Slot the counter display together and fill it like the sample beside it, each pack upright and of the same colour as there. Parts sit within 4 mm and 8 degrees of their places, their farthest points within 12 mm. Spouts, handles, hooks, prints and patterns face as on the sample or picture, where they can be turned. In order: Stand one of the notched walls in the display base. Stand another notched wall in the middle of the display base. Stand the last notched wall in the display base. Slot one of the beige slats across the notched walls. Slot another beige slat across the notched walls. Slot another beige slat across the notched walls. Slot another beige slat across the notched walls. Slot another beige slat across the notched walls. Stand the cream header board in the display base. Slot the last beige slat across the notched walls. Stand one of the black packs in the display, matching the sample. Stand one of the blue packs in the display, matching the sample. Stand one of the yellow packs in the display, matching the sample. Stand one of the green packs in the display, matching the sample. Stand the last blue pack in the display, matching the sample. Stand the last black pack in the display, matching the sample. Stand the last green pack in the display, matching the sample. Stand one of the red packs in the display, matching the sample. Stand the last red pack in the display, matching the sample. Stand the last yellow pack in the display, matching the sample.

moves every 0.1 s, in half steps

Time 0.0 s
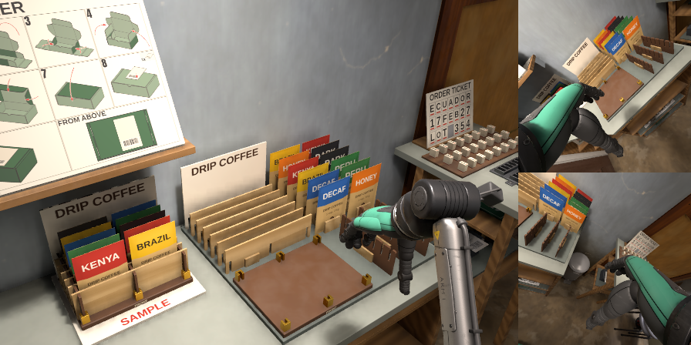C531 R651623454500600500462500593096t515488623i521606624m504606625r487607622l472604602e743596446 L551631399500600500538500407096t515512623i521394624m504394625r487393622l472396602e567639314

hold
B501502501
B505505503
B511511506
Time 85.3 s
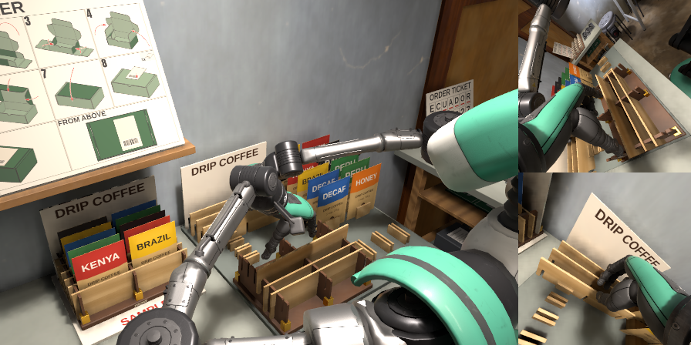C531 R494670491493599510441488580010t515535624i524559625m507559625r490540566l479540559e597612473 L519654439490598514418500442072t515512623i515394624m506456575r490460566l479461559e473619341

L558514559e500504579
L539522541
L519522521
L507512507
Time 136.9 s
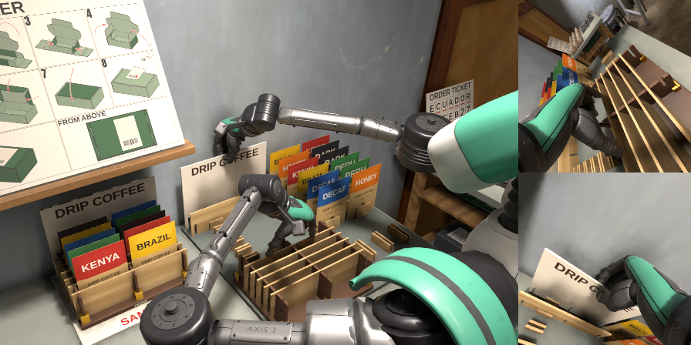C531 R480648511488598516443480579008t515535624i524559626m506559625r490540566l479539560e582608460 L520670457490598515418500443073t514513622i514394623m506456575r490460566l479461559e476629359

Lt502498501
hold
hold
Lt503498501i502501501
Lt503497501
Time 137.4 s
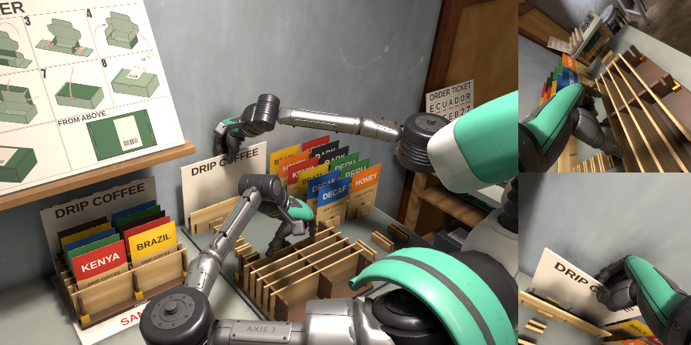C531 R480648511488598516443480579008t515535624i524559626m506559625r490540566l479539560e582608460 L520669457490598515418500443073t514513623i514394623m506456575r490460566l479461559e475629359

hold
Rt500501500i500496499m500497500 L500506497
Rt500503500i500494499m500495500 L496488492
Ri500494500 L489470482t503497500
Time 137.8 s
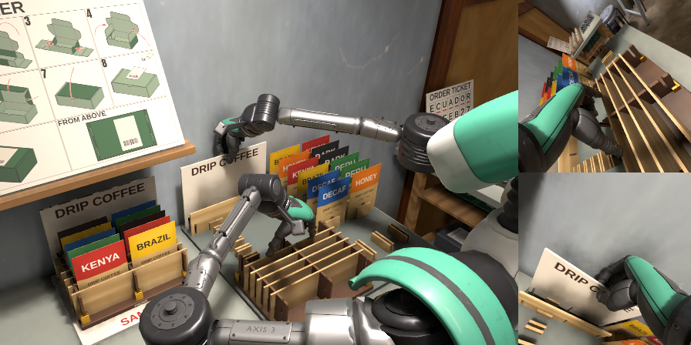C531 R479649512488598516443480579005t515536624i524556625m506556625r490540566l479539560e582608460 L520669456490598515418500443071t515512623i516394624m506456575r490460566l479461559e475629359

Rt500503500i500496500m500495500 L467468457t502499500e489478450
Rt500499500i499499500m500499500 L448480425t499501500i499500500
Rt501507498i499497498m500497498r500500499l500500499 L435488406t498502500
R501496498t502515494i498494497m499494496r500500497l500500497 L434488403
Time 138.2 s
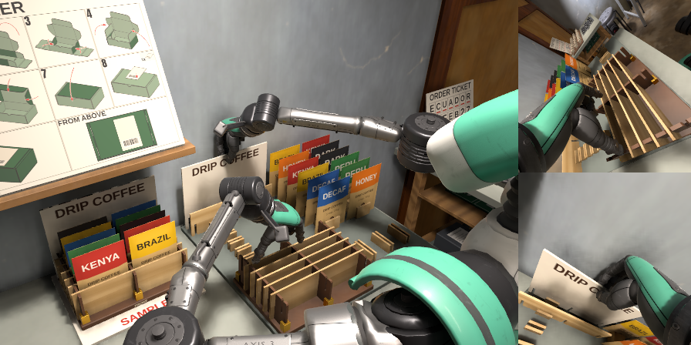C531 R479648512488598516443480579002t515537624i524553625m506554625r490540566l479539560e582608460 L511664443490598515418500443071t516512623i516395624m506456575r490460566l479461559e474625344

R500482500t502520492i498492496m499492495 L436482404t499501500
R502462501t502518493r500500497 L438474405
R501448498i498491497m500492496r500500497l501501497 L440464405
R502440497 L445460406
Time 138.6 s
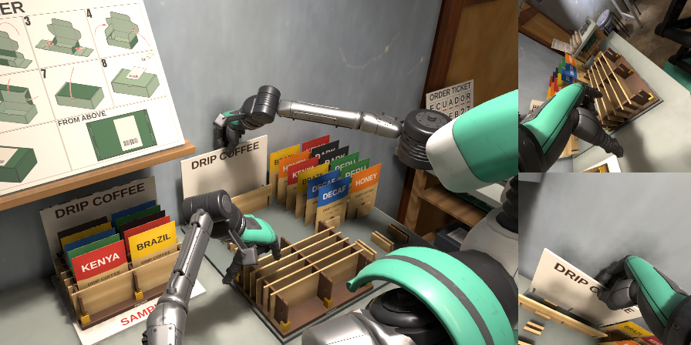C531 R479642512488598516443480579000t515539623i523553625m506553625r490540562l479540557e581605460 L497659424490598515418500443072t515513623i515395624m506456575r490460566l479461559e477619322

R505438489r500500497 L447456410
R512436484r500500497l500500498 L449456414
R522438469498500499500 L459462431498498499500
R536442454i498492496r500501497l500500498 L470472449
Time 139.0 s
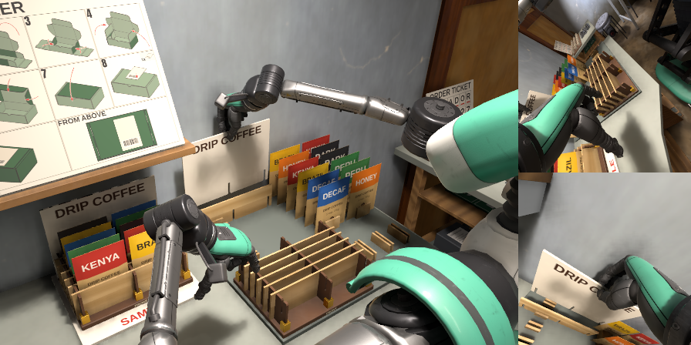C531 R482630508489598516442480579000t515539624i523553625m507553625r490540559l479540554e584599461 L487651407490598515418500442072t515513623i515395624m506456575r490460566l479461559e484612307

R549456436497500498500 L484484474
R555470424 L494494491499500502500
R559478415495500496500r499501499l500501499e559480535
R562482414495502496500
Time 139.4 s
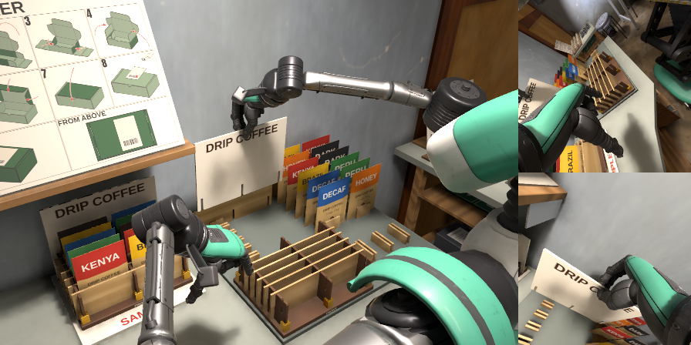C531 R491623496489598515442481580000t515539623i523553625m507553625r490541557l479540552e597592469 L485649404490598514419500442072t515513623i515395624m506456575r490460566l479461559e486610304

R563482413495502496500
R562480411495500496500r500502499l500501499
R563482410494500495500 L501500498
R562486411494500495500
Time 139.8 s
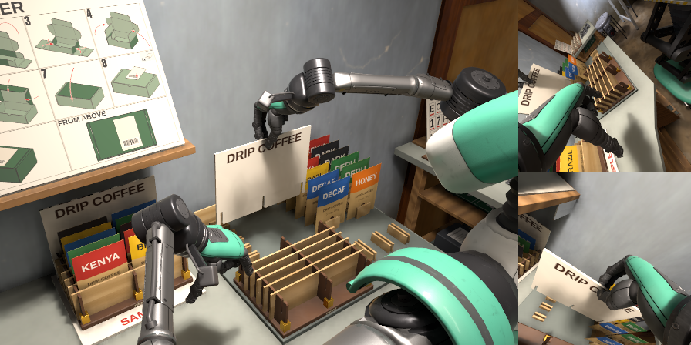C531 R505619476491599512443485580000t515539623i523553625m507553625r490543556l478542551e606588473 L485649404490598514419500442072t515513623i515395624m506456575r490460566l479461559e486611305

R558498416
R551516426495502496500
R535534451
R516542477497500498500
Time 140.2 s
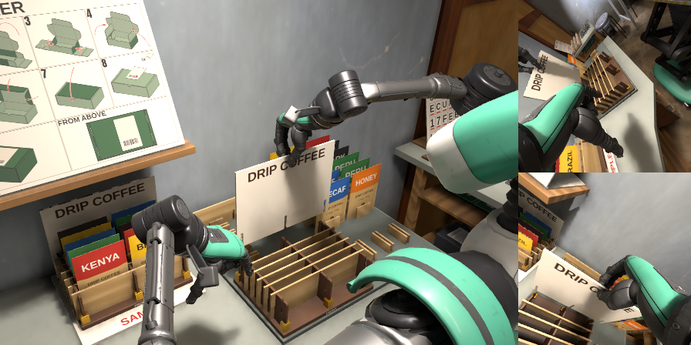C531 R516621461493599510443487581000t515539623i523553625m507553625r490543556l478542551e610587474 L485649403490598514419500442072t515513623i515395624m506456575r490460566l479461559e486611304

R505532494
hold
hold
hold
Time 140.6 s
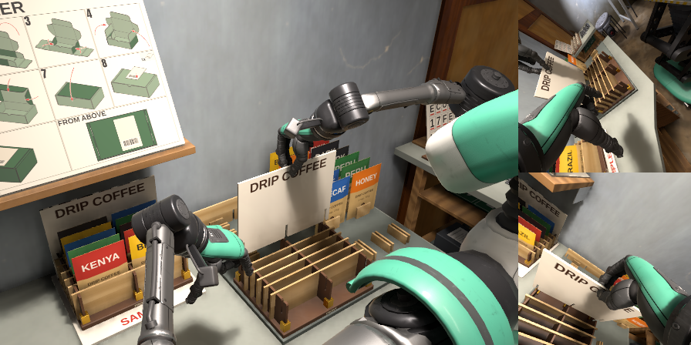C531 R516626461493599509443489581000t515539623i523553625m507553625r490543556l478542551e610589475 L485650404490598514419500442072t515513623i515395624m506456575r490460566l479461559e486611304

Rt501517493l501499501
hold
hold
Rl501499501
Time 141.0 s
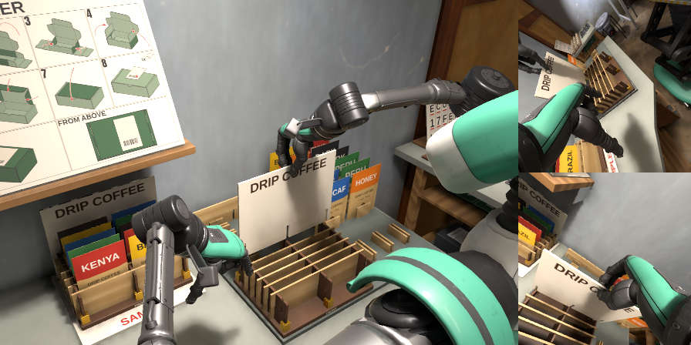C531 R516626460493599509443489581000t515539623i523553625m507553625r490543556l478541552e610589475 L485650404490598514419500442072t515513623i515395624m506456575r490460566l479461559e486611304

R500498500
Rl501499501
hold
hold
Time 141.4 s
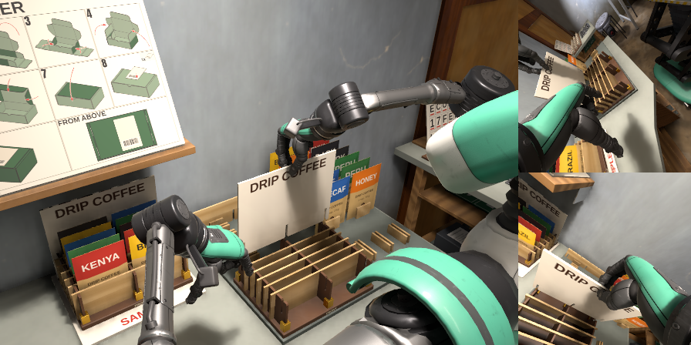C531 R516625461493599509443489581000t515539623i523553625m507553625r490543556l479540552e610589475 L485650403490598514419500442072t515513623i515395624m506456575r490460566l479461559e486611304

hold
R499504502
R500508503
R500510503
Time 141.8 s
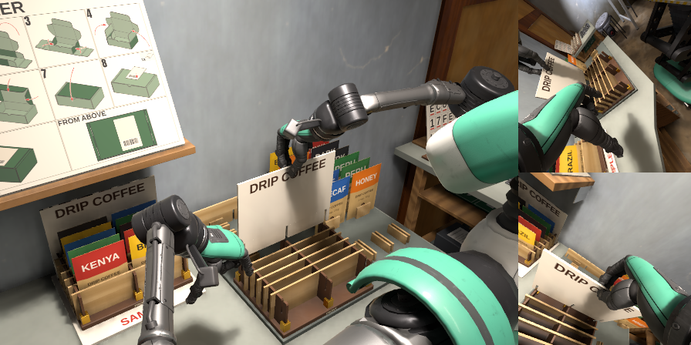C531 R516626461493599509443489581000t515539623i523553625m507553625r490543556l479540552e610589475 L485650403490598514419500442072t515513623i515395624m506456575r490460566l479461559e486611304

R502508501
R500516500
R500524500
R500530500
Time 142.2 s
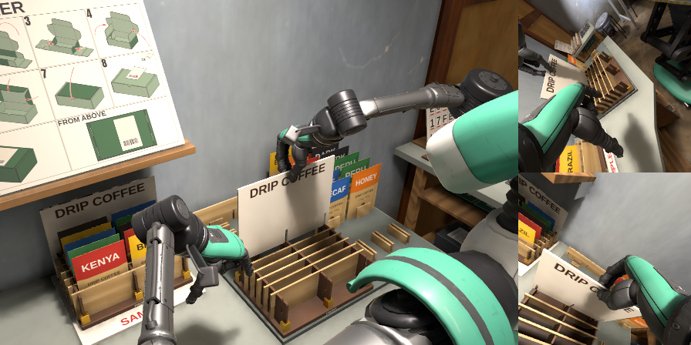C531 R516630461493599509443489581000t515539623i523553625m507553625r490543556l479540552e610591476 L485650403490598514419500442072t515513623i515395624m506456575r490460566l479461559e486611304

R501530498
R501528498
R501526498
R500522500
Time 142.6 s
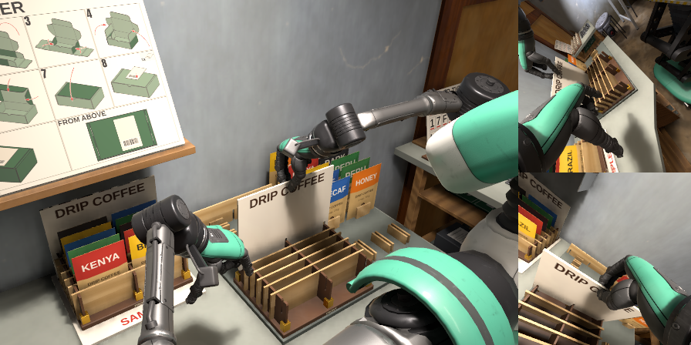C531 R516636461493599509443489581000t515539623i523553625m507553625r490543556l479540552e610593477 L485650404490598514419500442072t515513623i515395624m506456575r490460566l479461559e486611304

R500520500
R500522500
R501526498
R501528498
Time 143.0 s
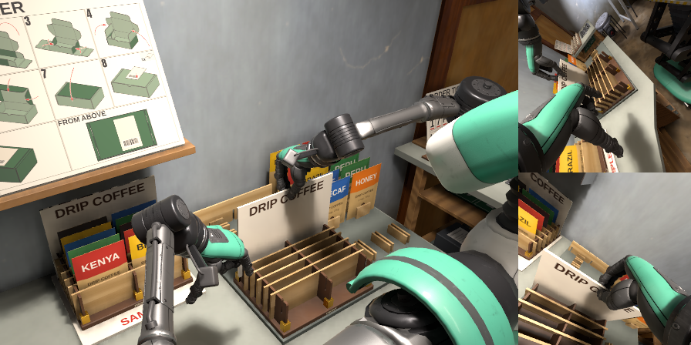C531 R516641461493599509443489581000t515539623i523553625m507553625r490543556l479540552e610595477 L485650403490598514419500442072t515513623i515395624m506456575r490460566l479461559e486611304

R502526501
R502522501
R500516500
hold
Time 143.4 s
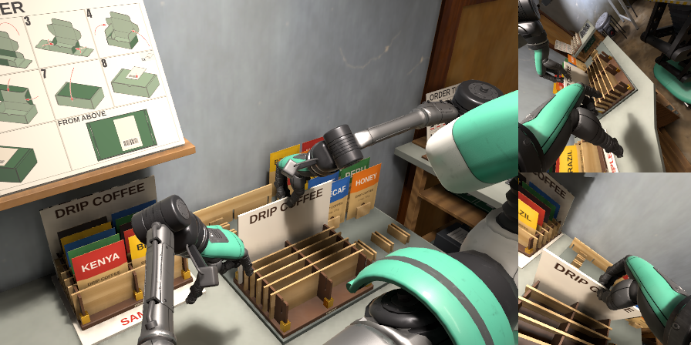C531 R516645461493599509443489581000t515539623i523553625m507553625r490543556l479540552e610597477 L485650404490598514419500442072t515513623i515395624m506456575r490460566l479461559e486611304

hold
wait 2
Rt501509497i499496498m500496498l500499501
Rt500499500i500499500m500499500l500500501
Ri500501500m500501500l500501500
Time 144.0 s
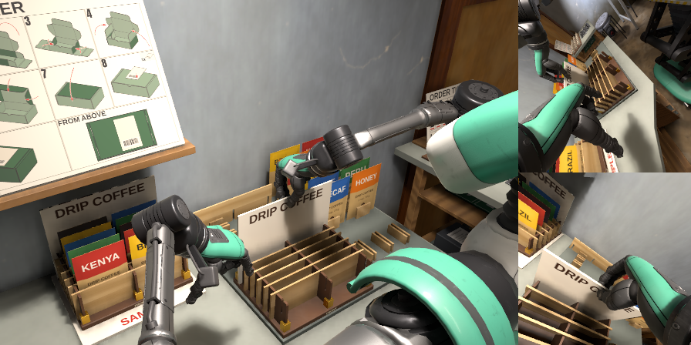C531 R516645461493599509443489581001t515538624i523554625m507554625r490543556l479540553e610597477 L485650403489598514419500442072t515513623i515395624m506456575r490460566l479461559e486611304

Rt500499500i500502500m500502500l500501500
Rt500499500i500502500m500502500
hold
R501490498i500501500m500501500
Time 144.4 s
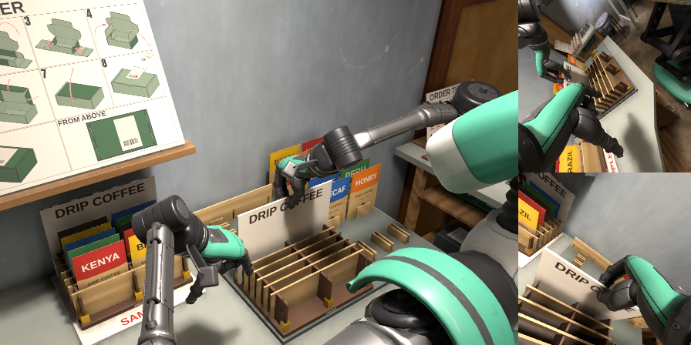C531 R516646461493599509443489581004t515536624i523556625m507556625r490543556l478541553e610597478 L485650404490598514419500442072t515513623i515395624m506456575r490460566l479461559e486611304

R501470498i500501500m500502500r500499501l501499501
R498448503i500502500m500503500r500498503l500500502
R492436511t500499500i500502500r500499503l500500502
R480448528m499502500r500498506l501499505
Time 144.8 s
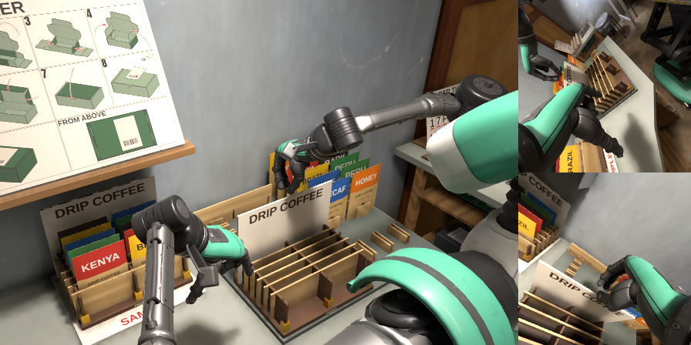C531 R515636462493599509443489581007t515536624i523557625m507558625r490542559l478540555e610594477 L485649403489598514419500442072t515513623i515395624m506456575r490460566l479461559e486611304

R465474549r500499505l501499504
R453506568t500499501i500501501r500499503l501499504
R449534574r500500502
R449550574r500500502
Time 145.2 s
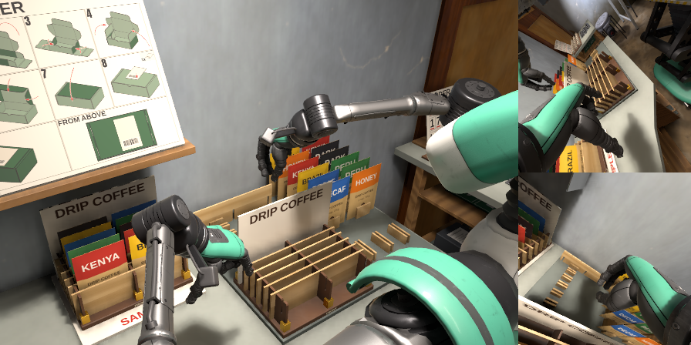C531 R506638475494599508443490581009t515535625i523559626m506559625r490540564l479539559e606595476 L485650404489598514419500442072t515513623i515395624m506456575r490460566l479461559e486611304

R449554574
R449554574502498501500r500500502
R449554574
R448556571
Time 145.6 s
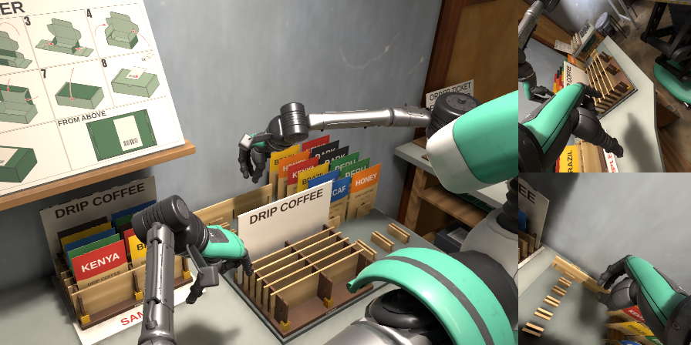C531 R496648489494599509442489581009t515535625i523559626m506559625r490540565l479539559e599602474 L485650403489598514419500442072t515513623i515395624m506456575r490460566l479461559e486611304

R448556571
R452560566502500504500
R461570558
R473572540
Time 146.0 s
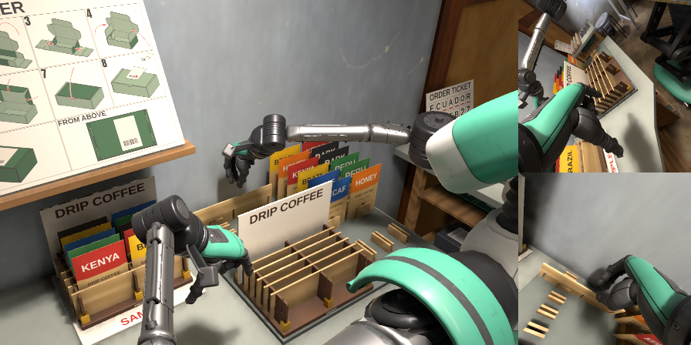C531 R486662503493599509442489581009t515535625i523559626m506559625r490540566l479539559e590610468 L485650403489598514419500442072t515513623i515395624m506456575r490460566l479461559e486611304

R485562521502498501500
R494542508
R499520502502500501500
hold
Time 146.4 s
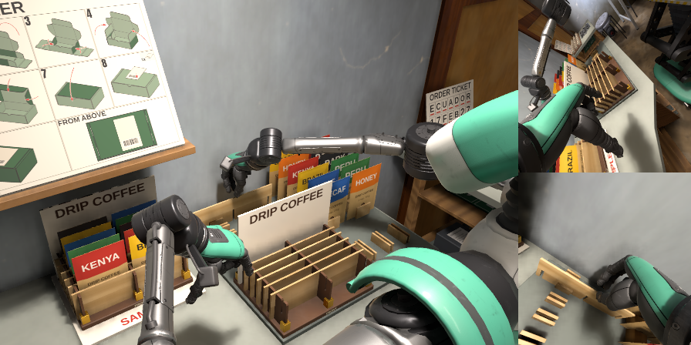C531 R484670505492599509442488580009t515535625i523559626m506559625r490540566l479539559e587615466 L485650404489598514419500442072t515513623i515395624m506456575r490460566l479461559e486611304

hold
R501500498
hold
hold
R500516500
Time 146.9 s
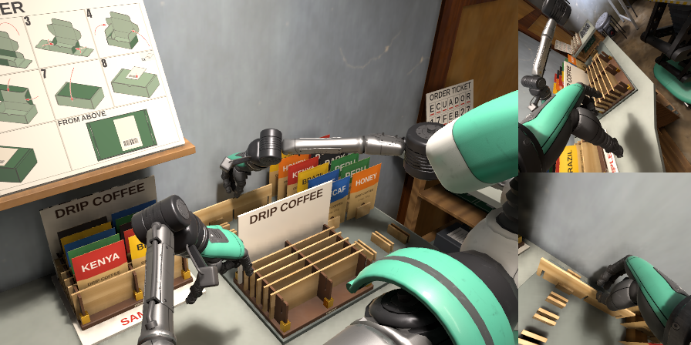C531 R484670505492599509442488580009t515535625i523559626m506559625r490540566l479539559e587615466 L485650404490598514419500442072t515513623i515395624m506456575r490460566l479461559e486611304

R500532500
R500540500
R499530502500498500500
R500520500
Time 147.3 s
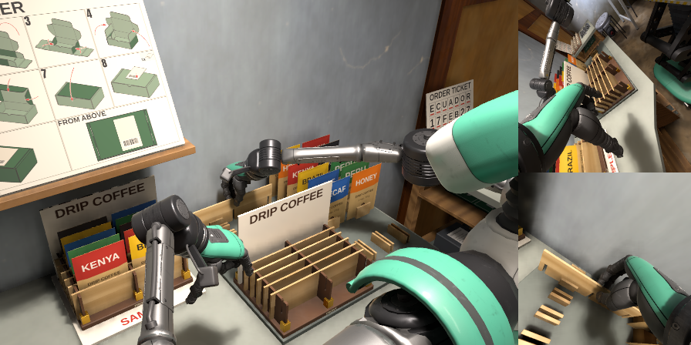C531 R484677505493599509441488580009t515535625i523559626m506559625r490540566l479539559e586618465 L485650404490598514419500442072t515513623i515395624m506456575r490460566l479461559e486611304

hold
hold
hold
Rt500506500i500494500m500496501
hold
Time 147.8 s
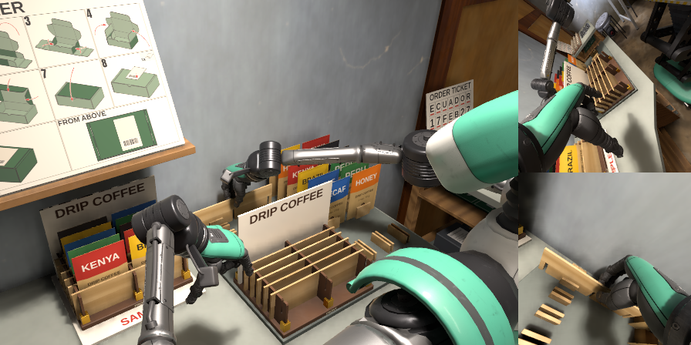C531 R484677505492599509441488580005t515537625i524556626m506558626r490540566l479539559e586619465 L485650403490598514419500442072t515513623i515395624m506456575r490460566l479461559e486611304

Rt500506499i500493499m500495500
Rt500501499i500497499m500494499
Rt501509497i499494498m500496498
Rt502517494i498492497m500495497r500500497l500500498
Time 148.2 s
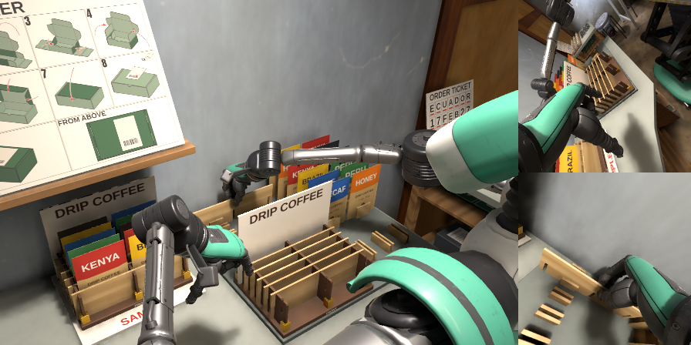C531 R484677505492599509441488580001t515538625i524554626m506554626r490540566l479539559e586619465 L485650404490598514419500442072t515513623i515395624m506456575r490460566l479461559e486611304

Rt503524491i497489496m499493495
Rt502522491r500500497l501500497
Ri497488495m499492496r500500497l501501497
Rt503520492r500500497
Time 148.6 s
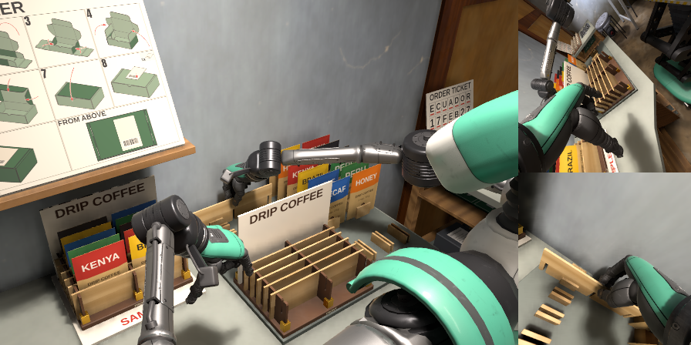C531 R484677505492599509441488580000t515541624i523554626m506555625r490540562l479539556e586619465 L485650403490598514419500442072t515513623i515395624m506456575r490460566l479461559e486611304

Rr500500497l500500498
Rr500500497l500500498
R500488500
R500468500r500501497l500501498
R500450500
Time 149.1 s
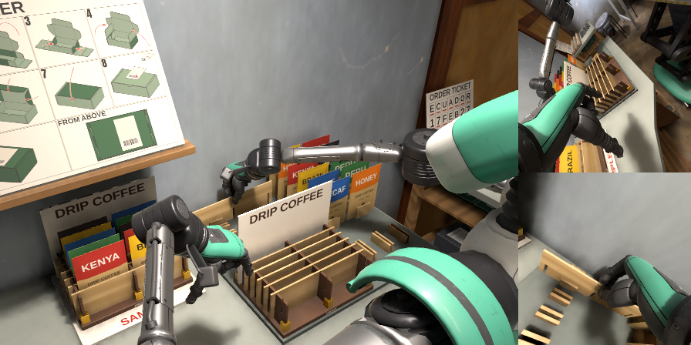C531 R484675505492599509441488580000t515541624i523554626m506554625r490540558l479540553e586618465 L485650404490598514419500442072t515513623i515395624m506456575r490460566l479461559e486611304

R503442500
R501440498r499501499l500501499
R500440500
R500442500
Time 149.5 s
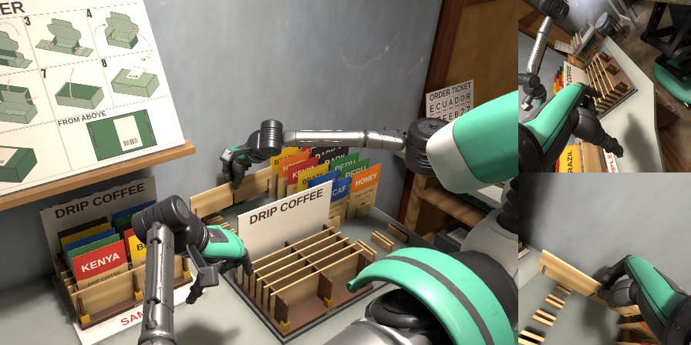C531 R484663505492599509441488580000t515541624i523554626m506555625r490542557l478541552e587612466 L485650403490598514419500442072t515513623i515395624m506456575r490460566l479461559e486611304

R500442500r500502499l500501499
R500440500
R501438498
R505436494
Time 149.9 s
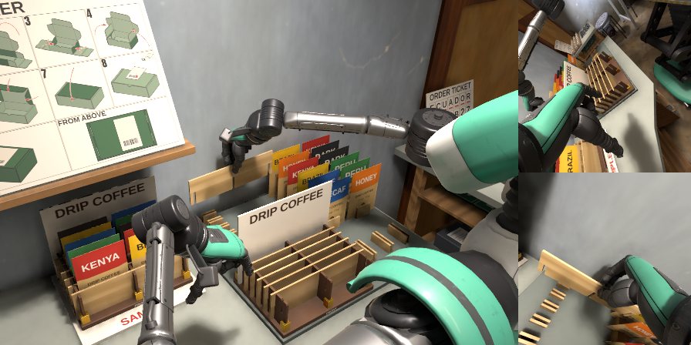C531 R484651505492599509441488580000t515541624i523554626m506555625r490543556l478542551e587607466 L485650404490598514419500442072t515513623i515395624m506456575r490460566l479461559e486611304

R508432486
R520432472
R533436455
R546446437
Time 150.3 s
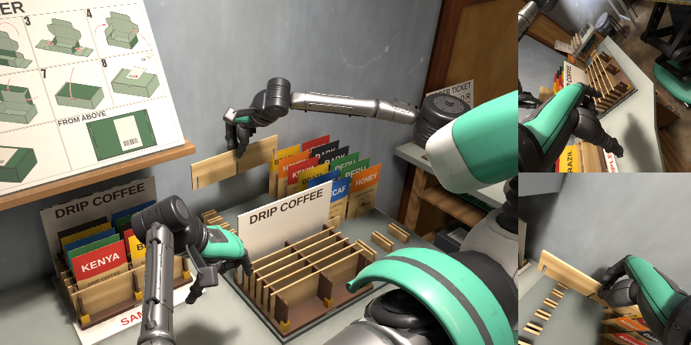C531 R487639501492599510441488580000t515541624i523554626m506555625r490543556l478542551e592600468 L485650404490598514419500442072t515513623i515395624m506456575r490460566l479461559e486611304

R556458420498502499500
R563468410
R565474407
R565476407e543482516
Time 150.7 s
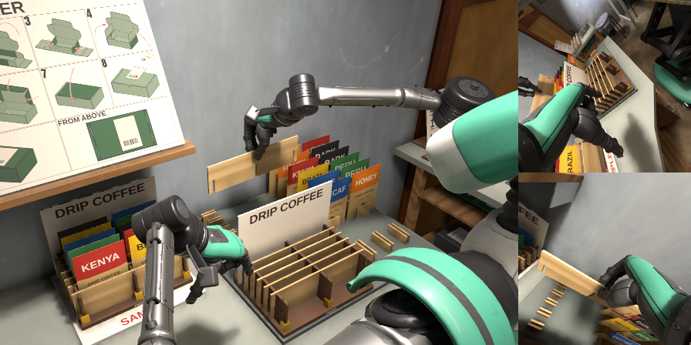C531 R498631485492599510442488580000t515541624i523554626m506555625r490543556l478542551e603593473 L485650404490598514419500442072t515513623i515395624m506456575r490460566l479461559e486611304

R567476405
R567476405
R567476405
R567476405
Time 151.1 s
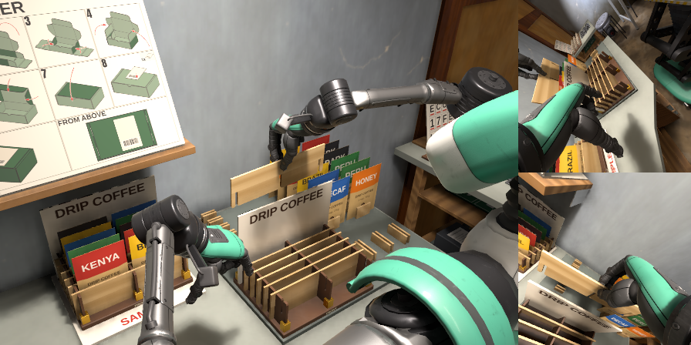C531 R514625464492599510442488580000t515541624i523554626m506555625r490543556l478542551e610589475 L485650404490598514419500442072t515513623i515395624m506456575r490460566l479461559e486610304

R567476405
R568476403500502497500
R568478403
R563496407e504458481
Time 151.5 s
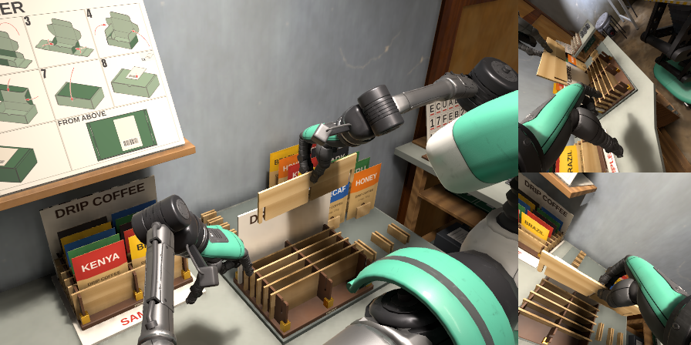C531 R528620444493599510442488581000t515541624i523554626m506555625r490543556l478542551e612584473 L485650404490598514419500442072t515513623i515395624m506456575r490460566l479461559e486610304

R557526415498500499500e506450475
R544562436e501462478
R526592464
R509610487
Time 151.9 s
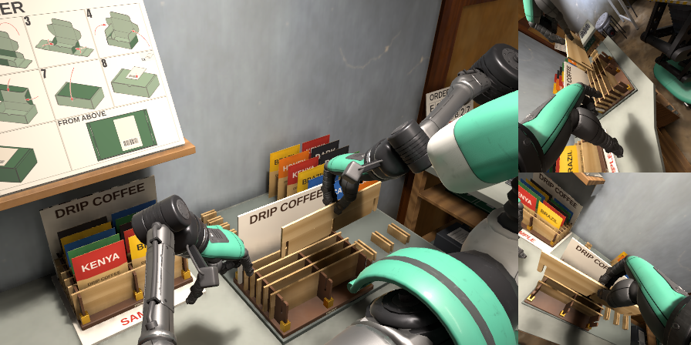C531 R537631431493599510443488581000t515541624i523554626m506555625r490543556l478542551e612577470 L485649403489598514419500442072t515513623i515395624m506456575r490460566l479461559e486610304

R501614498
R500600500
R501576498
R501546498
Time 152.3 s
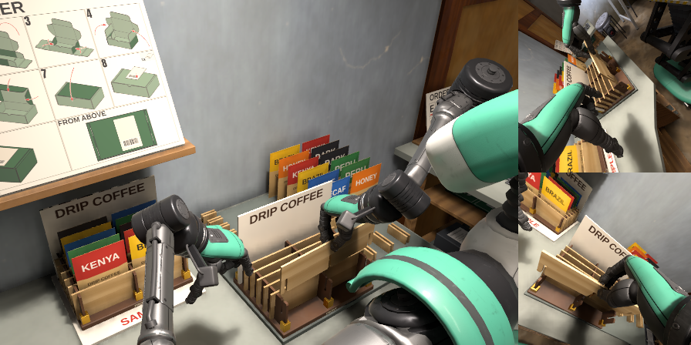C531 R537651431493599509442489581000t515541624i523554626m506555625r490543556l478542551e606585471 L485650404490598514419500442072t515513623i515395624m506456575r490460566l479461559e486610304

R501520498
hold
hold
hold
Rt502520492l501499502
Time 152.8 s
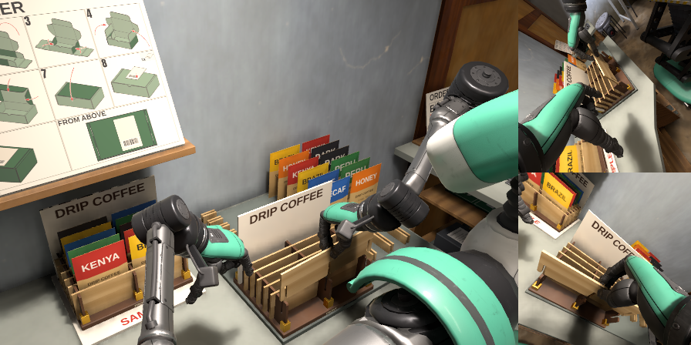C531 R537654431493599509442489581000t515541624i523554626m506555625r490543556l478542551e605586471 L485650403490598514419500442072t515513623i515395624m506456575r490460566l479461559e486610304

hold
hold
Rl501498501
Rt503520492
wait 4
R502506501499506502500
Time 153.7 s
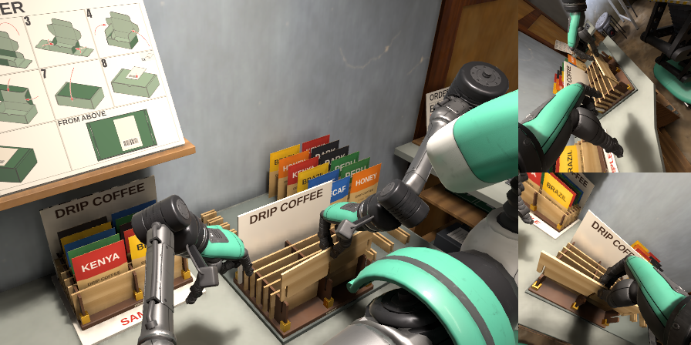C531 R537654431493599509442489581000t514541624i523554626m506555625r490543556l479539553e605586471 L485650403490598514419500442072t515513623i515395624m506456575r490460566l479461559e486610304

R500510503498510503500
R502508501499508502500
R500502500
R500500500
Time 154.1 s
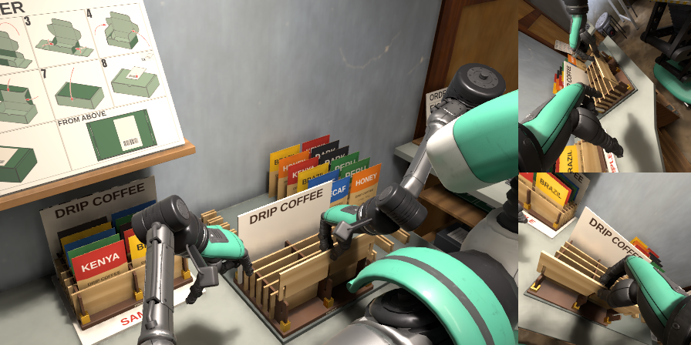C531 R537656431493599508446489584000t514541624i523554626m506555625r490543556l479539553e604587471 L485650404490598514419500442072t515513623i515395624m506456575r490460566l479461559e486610304

R500504500
R500514500
R500524500
R500528500
